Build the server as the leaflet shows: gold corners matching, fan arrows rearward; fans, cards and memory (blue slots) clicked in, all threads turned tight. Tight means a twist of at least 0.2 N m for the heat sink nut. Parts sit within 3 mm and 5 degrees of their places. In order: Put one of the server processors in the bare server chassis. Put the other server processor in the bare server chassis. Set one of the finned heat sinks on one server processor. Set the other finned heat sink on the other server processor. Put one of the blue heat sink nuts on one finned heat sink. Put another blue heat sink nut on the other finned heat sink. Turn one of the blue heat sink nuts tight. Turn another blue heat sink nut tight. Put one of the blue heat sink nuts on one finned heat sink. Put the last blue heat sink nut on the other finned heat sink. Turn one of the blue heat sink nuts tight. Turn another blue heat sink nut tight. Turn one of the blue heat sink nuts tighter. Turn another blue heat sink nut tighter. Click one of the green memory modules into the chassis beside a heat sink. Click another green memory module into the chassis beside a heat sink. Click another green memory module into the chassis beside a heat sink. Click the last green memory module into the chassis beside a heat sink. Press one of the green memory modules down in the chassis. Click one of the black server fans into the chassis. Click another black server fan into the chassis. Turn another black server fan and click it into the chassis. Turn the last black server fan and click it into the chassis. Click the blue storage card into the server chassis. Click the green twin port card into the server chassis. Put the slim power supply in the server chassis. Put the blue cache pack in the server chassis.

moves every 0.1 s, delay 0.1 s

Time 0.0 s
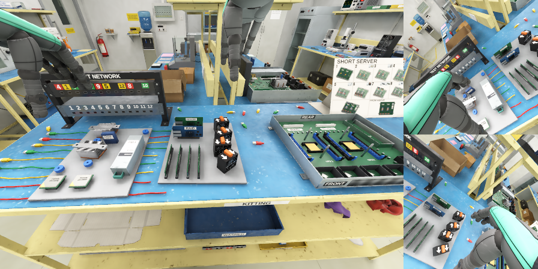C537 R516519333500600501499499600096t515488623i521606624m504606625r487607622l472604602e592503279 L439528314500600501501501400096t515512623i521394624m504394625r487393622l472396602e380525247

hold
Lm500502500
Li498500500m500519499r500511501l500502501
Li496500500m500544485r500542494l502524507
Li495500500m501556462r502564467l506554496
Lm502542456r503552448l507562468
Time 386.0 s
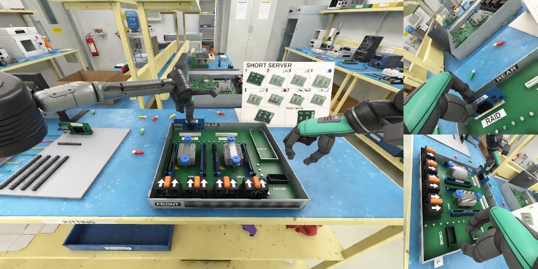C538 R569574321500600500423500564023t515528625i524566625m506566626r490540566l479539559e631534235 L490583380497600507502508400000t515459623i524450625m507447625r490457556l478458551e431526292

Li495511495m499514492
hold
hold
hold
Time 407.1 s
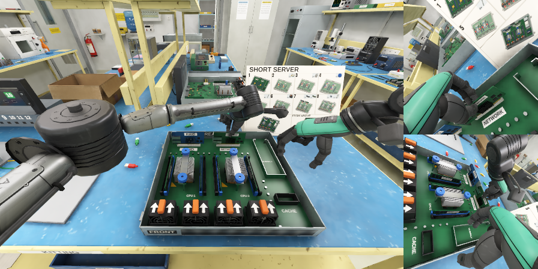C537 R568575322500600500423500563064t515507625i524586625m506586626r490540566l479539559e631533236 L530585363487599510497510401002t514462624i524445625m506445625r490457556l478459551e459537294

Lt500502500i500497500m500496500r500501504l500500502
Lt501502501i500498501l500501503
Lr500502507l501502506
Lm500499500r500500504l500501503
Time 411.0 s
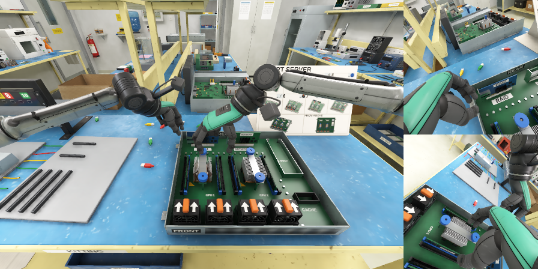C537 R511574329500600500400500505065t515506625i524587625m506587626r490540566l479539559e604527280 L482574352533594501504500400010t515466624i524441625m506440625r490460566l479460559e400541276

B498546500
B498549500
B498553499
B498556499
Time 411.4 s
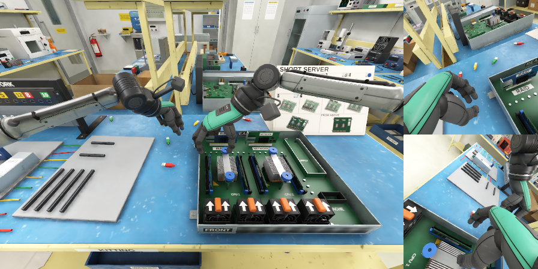C537 R512574329500600500400500505065t515506625i524587625m506587626r490540566l479539559e605527280 L482574352533594501504500400010t515466624i524441625m506440625r490460566l479460559e402541276

B498559499
B498561499
B498564499
B498566499
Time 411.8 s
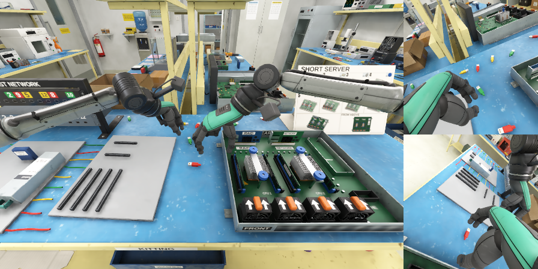C537 R512574329500600500400500505065t515506625i524587625m506587626r490540566l479539559e606526280 L483575352533594501504500400010t515466624i524441625m506440625r490460566l479460559e402541276

B498567500
B498568500
B498569499
B498570499
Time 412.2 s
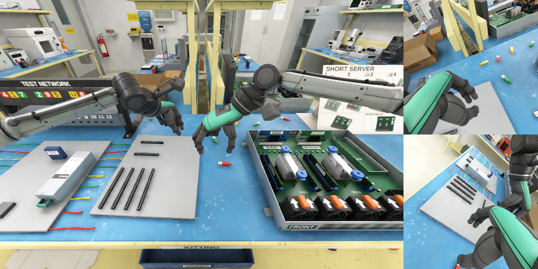C537 R512574329500600500400500505065t515506625i524587625m506587626r490540566l479539559e606526280 L483575352533594501504500400010t515466624i524441625m506440625r490460566l479460559e402541276

B498570499
B497570499
B497569499
B498568499
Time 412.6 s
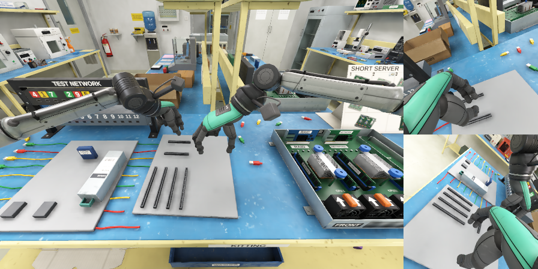C537 R512574329500600500400500505065t515506625i524587625m506587626r490540566l479539559e606526280 L483575352534594501504500400010t515466624i524441625m506440625r490460566l479460559e403541276

B498567499
B498565499
B498563500
B498561500
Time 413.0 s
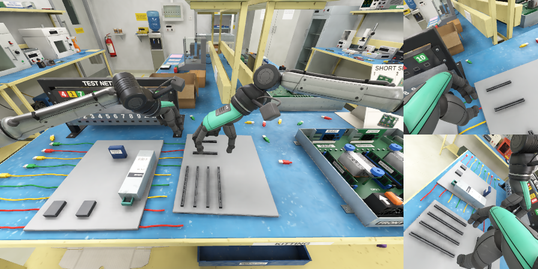C537 R512574329500600500400500505065t515506625i524587625m506587626r490540566l479539559e606526280 L483575352534594501504500400010t515466624i524441625m506440625r490460566l479460559e402541276

B498559499
B498555499
B498552499
B498549500
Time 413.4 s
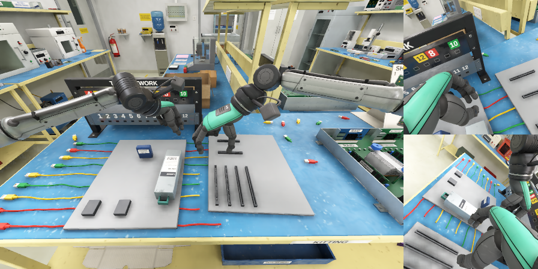C537 R512574329500600500400500505065t515506625i524587625m506587626r490540566l479539559e606526280 L483575352534594501504500400010t515466624i524441625m506440625r490460566l479460559e402541276

B499545499
B499541500
B499537500
B499532500
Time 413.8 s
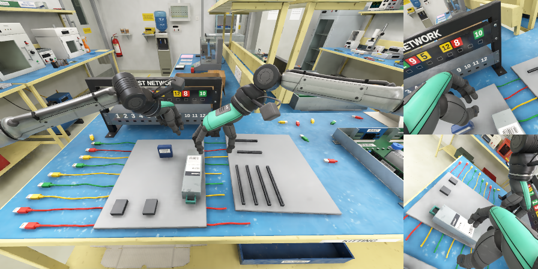C537 R512574329500600500400500505065t515506625i524587625m506587626r490540566l479539559e605526280 L483575352534594501504500400010t515466624i524441625m506440625r490460566l479460559e401541276

B499527499
B499523499
B499519500
B500514500
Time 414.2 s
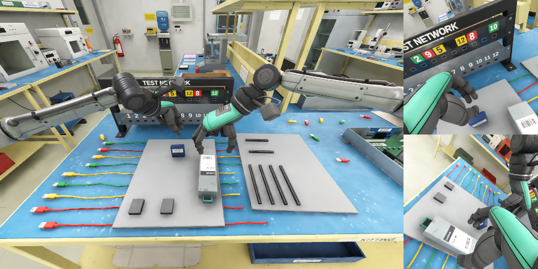C537 R512574329500600500400500505065t515506625i524587625m506587626r490540566l479539559e604526280 L483575352534594501504500400010t515466624i524441625m506440625r490460566l479460559e400541276

B500508500
hold
hold
hold
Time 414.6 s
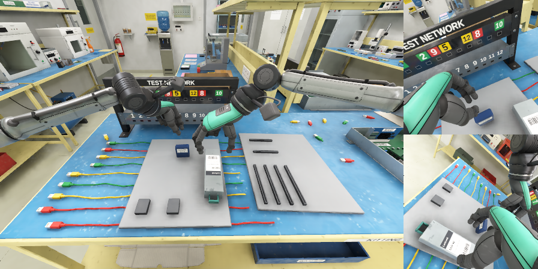C537 R512574329500600500400500505065t515506625i524587625m506587626r490540566l479539559e603526280 L483575352534594501504500400010t515466624i524441625m506440625r490460566l479460559e399541276

hold
hold
R499509498500499500500 L499508498t500504500i499496500m500497500
R499519496 L500516495500499499500t500509500i499491500m500491500
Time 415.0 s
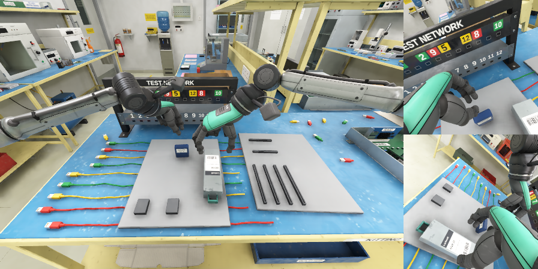C537 R512574329500600500400500505065t515506625i524587625m506587626r490540566l479539559e603527280 L483575352534594502504500400010t515466624i524441625m506440625r490460566l479460559e399541276

R500523495500499500500 L500519494i500491500
R500519495500499500500 L500516495500499500500
R500511497 L499509497500499500500
L500503499
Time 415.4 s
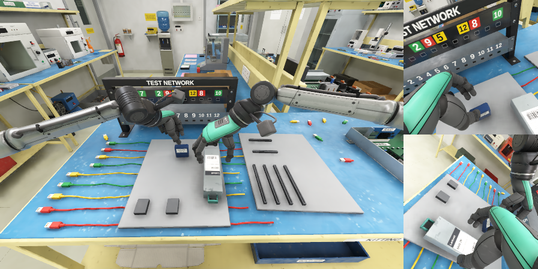C537 R511583327500600500400500503065t515506625i524587625m506587626r490540566l479539559e603530280 L482582350534594502506500400027t515474624i524431625m506432625r490460566l479460559e398544274

R500500500
hold
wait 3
L501499500
R501499500
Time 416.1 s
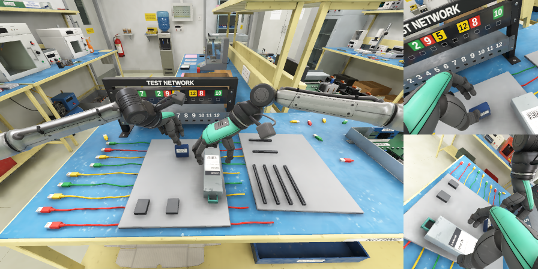C537 R511583327500600500400500503065t515506625i524587625m506587626r490540566l479539559e603531280 L482582351534594502506500400028t515475624i524431625m506432625r490460566l479460559e398544274

hold
hold
hold
R498508502 L501506498
R497516504 L503513497500499500500
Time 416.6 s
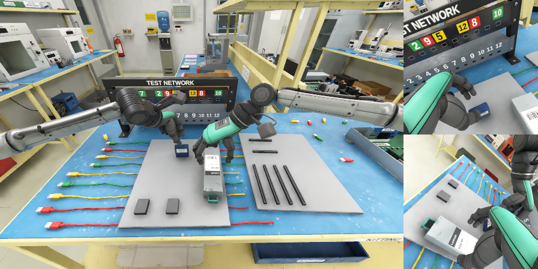C537 R512583328500600500400500503065t515506625i524587625m506587626r490540566l479539559e603531280 L483582351534594502506500400028t515475624i524431625m506432625r490460566l479460559e398544275

R497521504e494505505 L503518497
R498521503 L502517498500499500500
R499518502 L500515498
R500514501 L500512498
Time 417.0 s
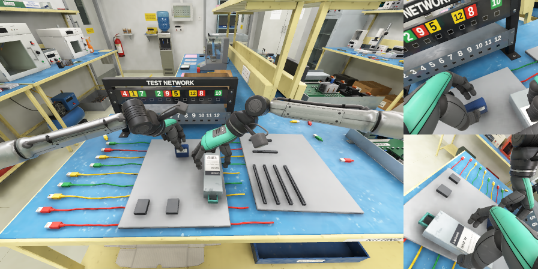C537 R511592329500600500400500503065t515506625i524587625m506587626r490540566l479539559e602533282 L484589350534594502508500400028t515475624i524431625m506432625r490460566l479460559e398547274

R500507500 L500506499
L500502499
hold
hold
Rt500502500i500497500m500497500 Lt500498500i500503500m500502500
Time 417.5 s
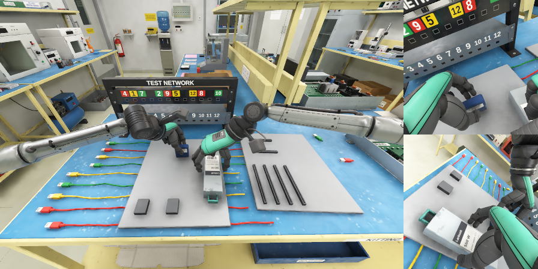C537 R511595329500600500400500503065t515506625i524587625m506587626r490540566l479539559e601535282 L484592349534594503508500400028t515475624i524431625m506432625r490460566l479460559e398548274

Rt500504500i500495500m500495500 Lt500496500i500505500m500505500
Rt500504500i500495500m500495500
Rt500504500i500495500m500495500 Lt500497500i500505500m500505500
Rt500504500i500495500m500495500 Lt500497500i500505500m500505500
Ri500495500m500495500 Lt500497500i500505500m500505500
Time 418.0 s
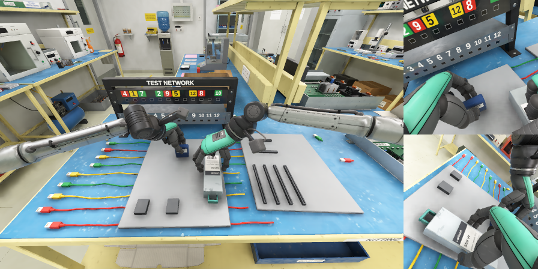C537 R511595329500600500400500503056t515510625i524581625m506581626r490540566l479539559e601535282 L484592349534594503508500400019t515471624i524436625m506436625r490460566l479460559e398548274

R500500500t500504500i500500501m500499500 Lt500497500i500505500m500505500
Rt500500499i500499500m500499500 Li499502499m500501499
Rt500507499i500496499m500496498r500500499l500500499 Lt501490497i499504498m500504498r500499498l500500499
Rt501515498i499491498m500491497r500500497l500500497 Lt502482494i498507497m499507496r500500497l500500497
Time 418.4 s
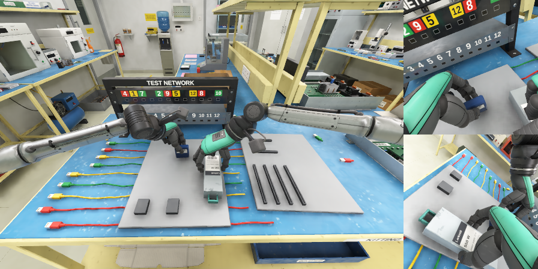C537 R510595329500600500400500503052t515512625i524580626m506580626r490540566l479539559e601535282 L484591349534594503508500400015t515471625i524440626m507440626r490460566l479460559e398548274

Rt501520497i499489498m500489497 Lt502480493i498509497m499508496
Ri499490499r500500497 Li498510497m499509496r500500497
Rt501520497i499489499m499489498r500500497l501501498 Lr500500497l501499498
Rl501501498 Ll501499498
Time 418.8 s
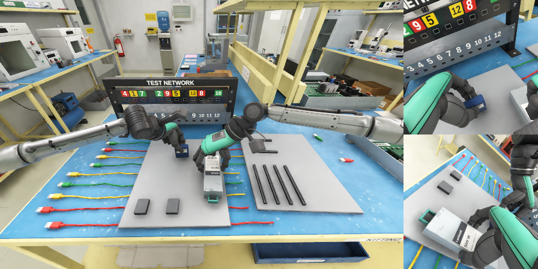C537 R511595329500600500400500503049t515514624i524578625m507578625r490540563l479539557e601535282 L484592349534594502508500400013t515468624i523440625m506440625r490460563l479460556e398548274

Rr500500497l501501498 Lr500500497l501499498
Rr500500497l500500498 Lt501482494l500500498
hold
Rr500501497l500500498 Lr500499497l500500498
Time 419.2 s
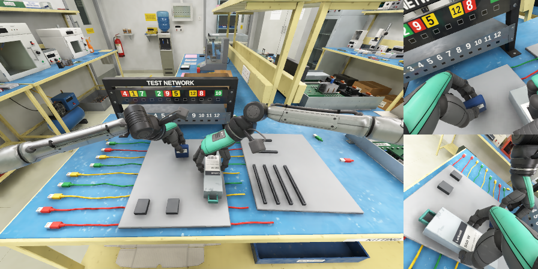C537 R510595329500600500400500503049t515514624i524578625m506578625r490540559l479540554e601535282 L484591349534594503508500400013t515468624i523440625m506440625r490460559l479459554e398548274

R500498500 L500498500
R500490500 L500490500
R503481500r499501499l500501499 L502480498r499499499l500499499e500490502
R513471498 L511473488e501487503
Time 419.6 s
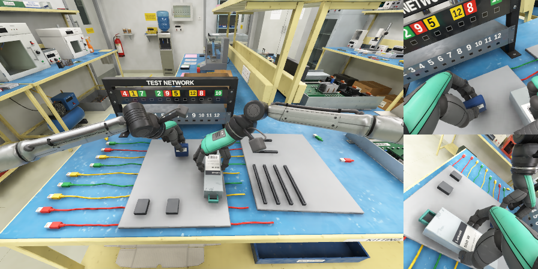C538 R511593329500600500400500503049t515514624i524578625m506578625r490541557l479540552e601534282 L484589349534594502508500400013t515468624i523440625m506440625r490459557l479459552e398548274

R526465495 L522471476500501500500
R541469493r500501499l500501499 L532473464500502500500r500498499
R551477491e529495471 L538477458500503500500
R556483491e530498467 L540479456500503499500
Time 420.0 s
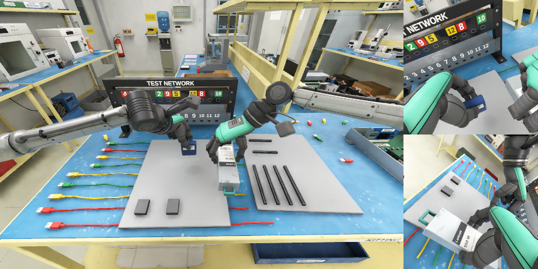C537 R523582328500600500400500503049t515514624i524578625m506578625r490542556l478542551e609531276 L493579339534594502506500400013t515468624i523440625m506440625r490457556l478458551e400544276

R556482492500499500500e526500468 L540480456
R555482492e523501468 L539482456499502500500e526490519
R555481492e520499468 L537481458499503500500e528487518
R555481491e517499469 L531483465
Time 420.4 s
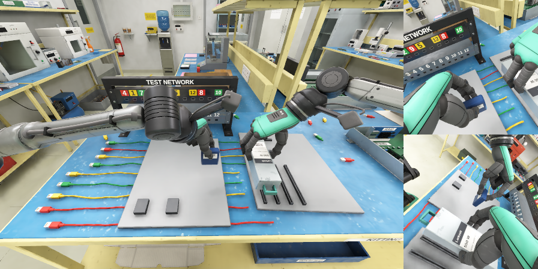C538 R546575324500600500400500502049t515514624i524577625m506578625r490543556l478542551e620531262 L510570320535594501503500400013t515468624i523440625m506440625r490457556l478458551e408541282

R552483492e513501474 L523488474
R543485494e509501480 L513493485500501500500
R531489496e506500485
R517493497
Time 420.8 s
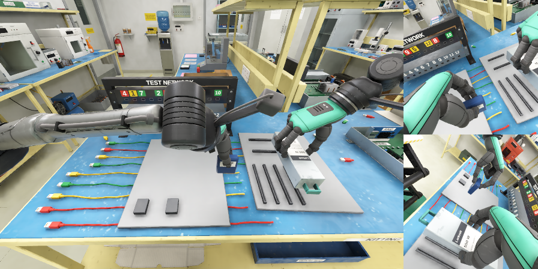C538 R566569322500600500400500502049t515514624i524577625m506578625r490543556l478542551e626531250 L518566311535594500501500400013t515468624i523440625m506440625r490457556l478458551e416537288

hold
hold
hold
hold
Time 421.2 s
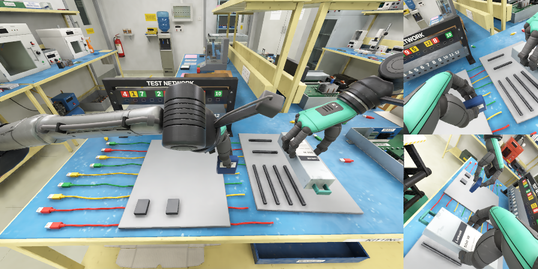C537 R569569321500600500400500502049t515514624i524577625m506578625r490543556l478542551e627532248 L518567312535594500501500400013t515468624i523440625m506440625r490457556l478458551e417537288

B500498500
B500495500
B500491500
B500487500
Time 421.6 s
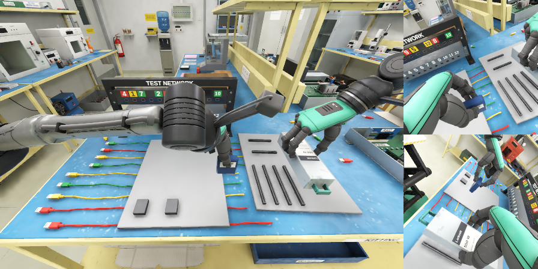C537 R569569321500600500400500502049t515514624i524577625m506578625r490543556l478542551e627531249 L518567312535594500501500400013t515468624i523440625m506440625r490457556l478458551e417537288

B500483500
B500480500
B500477500
B500473500
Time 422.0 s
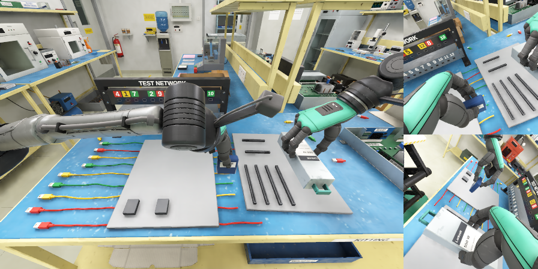C537 R569569321500600500400500502049t515514624i524577625m506578625r490543556l478542551e626531249 L518567312535594500501500400013t515468624i523440625m506440625r490457556l478458551e415537288

B500469500
B500466500
B500463500
B500460500
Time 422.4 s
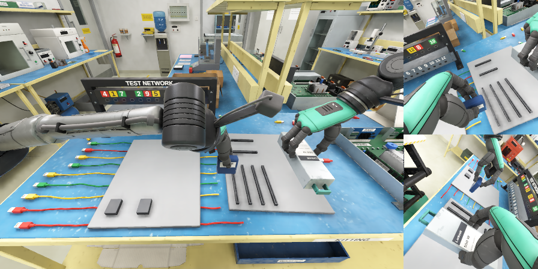C537 R569569321500600500400500502049t515514624i524577625m506578625r490543556l478542551e625531249 L518567312535594500501500400013t515468624i523440625m506440625r490457556l478458551e415537288

B500457500
B500454501
B500451501
B500449500
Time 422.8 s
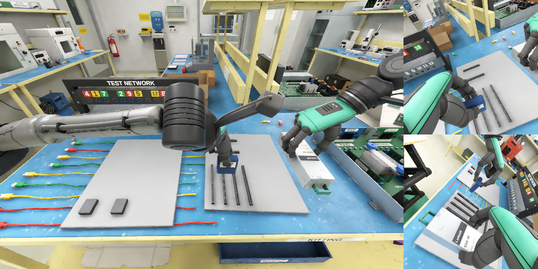C537 R569569321500600500400500502049t515514624i524577625m506578625r490543556l478542551e625531249 L518567312535594500501500400013t515468624i523440625m506440625r490457556l478458551e414537288

B500447500
B500444500
Lt500483494 B500442500
B500440500
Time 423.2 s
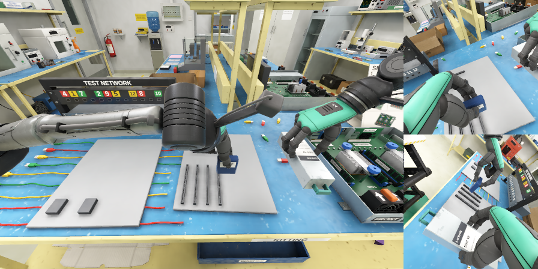C537 R569569321500600500400500502049t515514624i524577625m506578625r490543556l478542551e624531249 L518567312535594500501500400013t515468624i523440625m506440625r490457556l478458551e414537288

B500439500
B500437500
B500436500
B500435501
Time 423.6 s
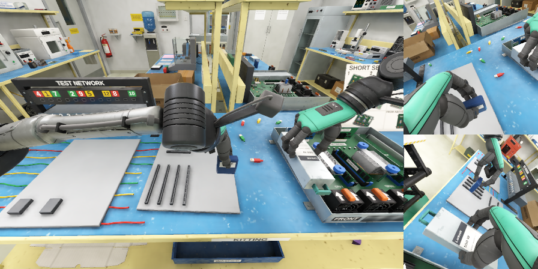C537 R569569321500600500400500502049t515514624i524577625m506578625r490543556l478542551e624531249 L518567312535594500501500400013t514468624i523441625m506440625r490457556l478458551e413537288

B500434501
B500433500
B500433500
B500433500
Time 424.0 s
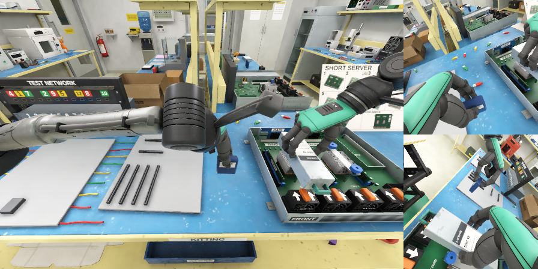C537 R569569321500600500400500502049t515514624i524577625m506578625r490543556l478542551e623531249 L518567312535594500501500400013t514468624i523441625m506440625r490457556l478458551e413537288

B500432500
Lt502482494 B500432500
B500433501
B500434501
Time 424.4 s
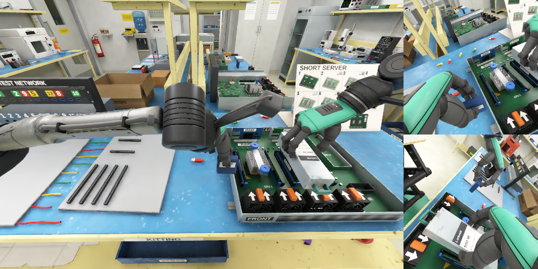C537 R569569321500600500400500502049t515514624i524577625m506578625r490543556l478542551e623531249 L518567312535594500501500400013t514468624i523441625m506440625r490457556l478458551e413537288

B500435500
B500436500
B500437500
B500438500
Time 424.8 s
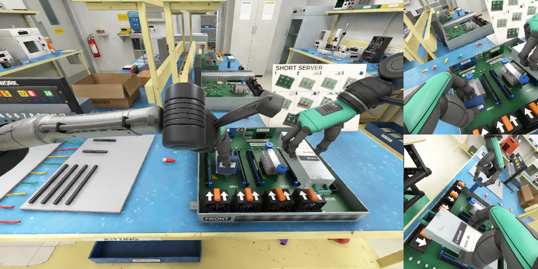C537 R569569321500600500400500502049t515514624i524577625m506578625r490543556l478542551e623531249 L518567312535594500501500400013t514468624i523441625m506440625r490457556l478458551e413537288

B500440500
B500442500
B500444500
Rt500521497m500490498r500501500 B500446500
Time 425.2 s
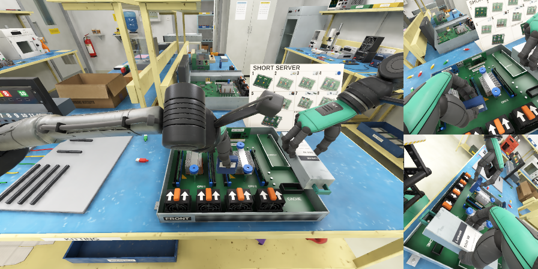C537 R569569321500600500400500502049t515514624i524577625m506578625r490543556l478542551e624531249 L518567312535594500501500400013t514468624i523441625m506440625r490457556l478458551e413537288

B500448501
B500450501
B500453500
B500456500
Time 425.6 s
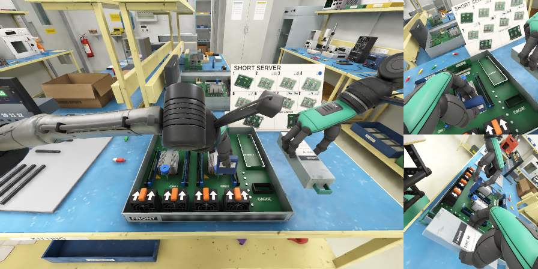C537 R569569321500600500400500502049t514514624i524577625m506578626r490543556l478542551e624531249 L518567312535594500501500400013t514468624i523441625m506440625r490457556l478458551e414537288

B500460500
Lt503482494 B500463500
B500466500
B500468500
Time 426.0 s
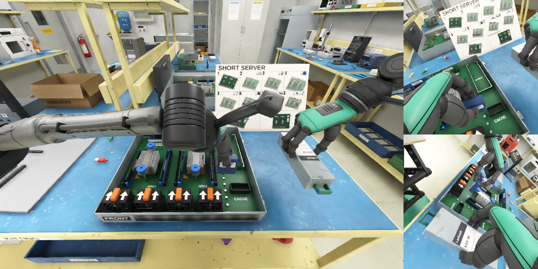C537 R569569321500600500400500502049t514514624i524577625m506578626r490543556l478542551e625531249 L518567312535594500501500400013t514468624i523440625m506440625r490457556l478458551e414537288

B500472500
B500475500
B500479500
Rt502520497i499489498 B500483500
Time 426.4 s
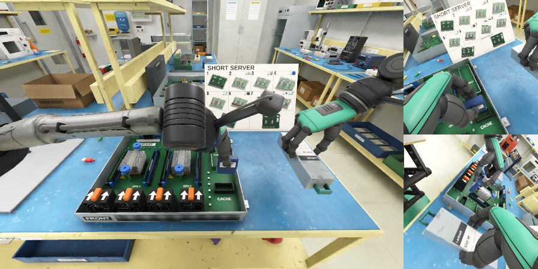C537 R569569321500600500400500502049t514514624i524577625m506578626r490543556l478542551e625531249 L518567312535594500501500400013t515468624i523440625m506440625r490457556l478458551e415537288

B500487500
B500491500
B500494500
hold
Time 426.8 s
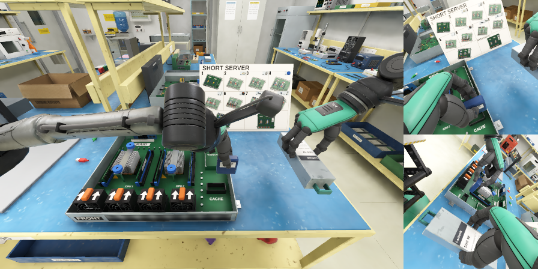C537 R569569321500600500400500502049t514514624i524577625m506578626r490543556l478542551e626531249 L518567312535594500501500400013t515468624i523440625m506440625r490457556l478458551e416537288

hold
hold
L494511501
L490524503500500499500
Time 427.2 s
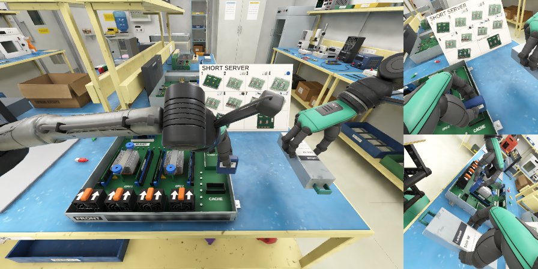C537 R569569321500600500400500502049t514514624i524577625m506578626r490543556l478542551e627531249 L518567312535594500501500400013t515468624i523440625m506440625r490457556l478458551e417537288

L488534503501499499500
L489535502501499499500
L493529501
L497521500e495507496
